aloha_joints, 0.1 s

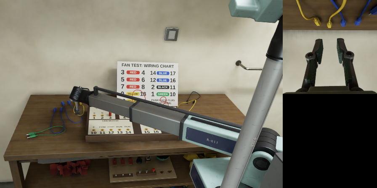R joints -51 85 229 230 -46 -50 -118, 802 742 77, 80 12 -59, -15 99 -1, 28. Torso joints 647. Base. Camera -560 622 884, 85 -18 -49, -16 -98 9
[-0.898, 1.477, 0.229, 0.230, -0.809, -0.873, -2.056, 0.29, 0.647, 0.000, 0.000, 0.000]

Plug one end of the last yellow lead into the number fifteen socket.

[-0.893, 1.472, 0.230, 0.231, -0.804, -0.859, -2.057, 0.29, 0.647, 0.000, 0.000, 0.000]
